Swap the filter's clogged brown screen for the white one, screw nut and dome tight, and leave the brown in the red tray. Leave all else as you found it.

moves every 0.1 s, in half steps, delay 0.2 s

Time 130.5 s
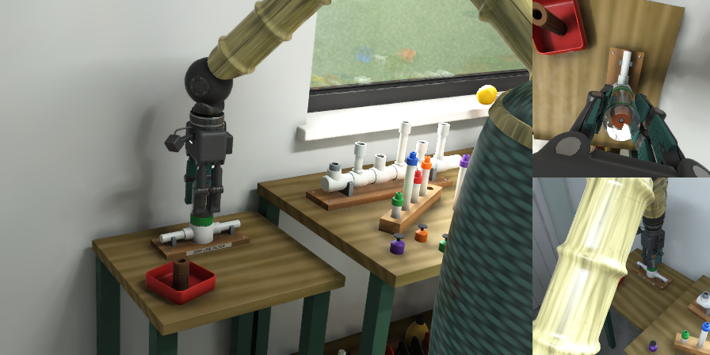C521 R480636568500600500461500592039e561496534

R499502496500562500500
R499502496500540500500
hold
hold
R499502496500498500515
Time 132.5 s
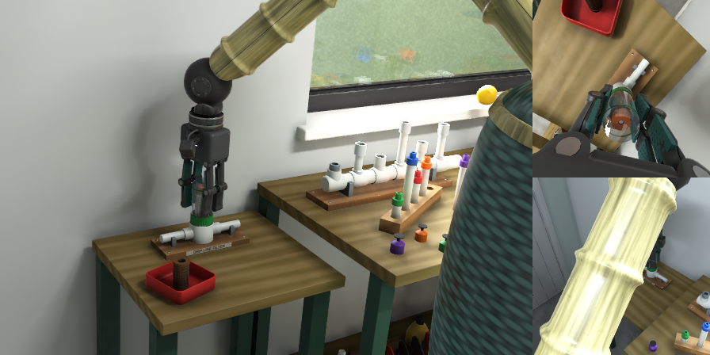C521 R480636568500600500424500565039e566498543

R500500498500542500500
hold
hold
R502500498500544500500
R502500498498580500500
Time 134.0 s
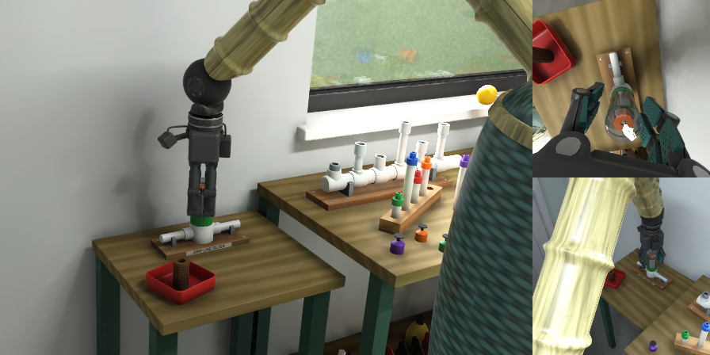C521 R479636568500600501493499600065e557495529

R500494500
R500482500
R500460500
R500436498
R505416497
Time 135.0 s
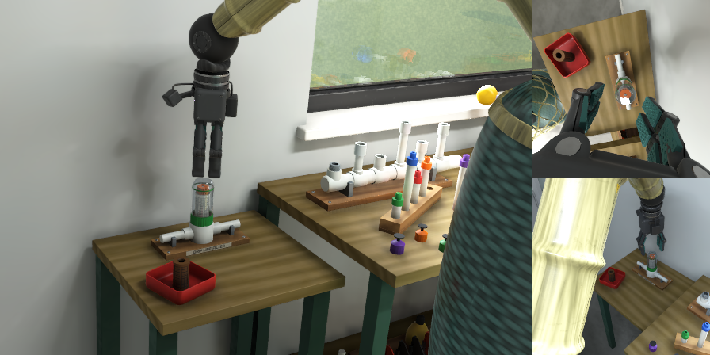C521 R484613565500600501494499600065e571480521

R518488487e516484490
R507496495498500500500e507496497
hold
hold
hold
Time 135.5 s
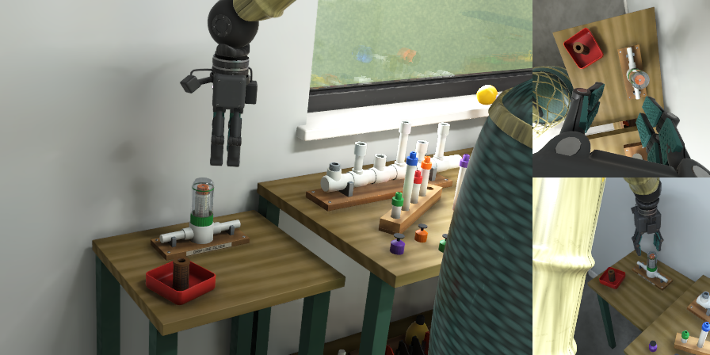C521 R490608560499600500494500600065e575476518

hold
hold
hold
hold
hold
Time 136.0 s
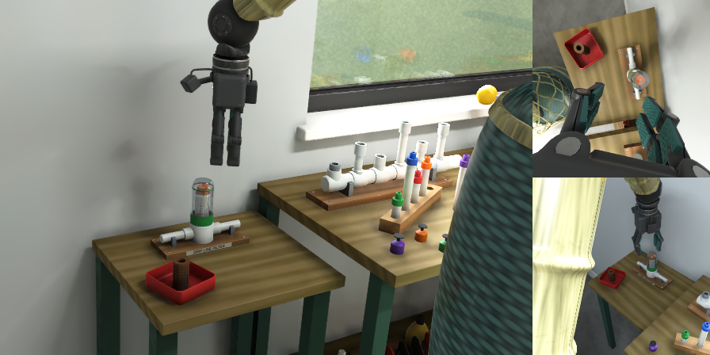C521 R490608560500600500494500600065e575476518

hold
hold
hold
hold
hold
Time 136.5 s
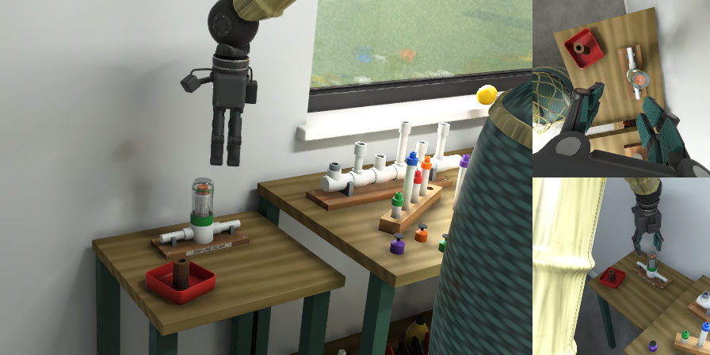C521 R490608560500600500494500600065e575476518

done
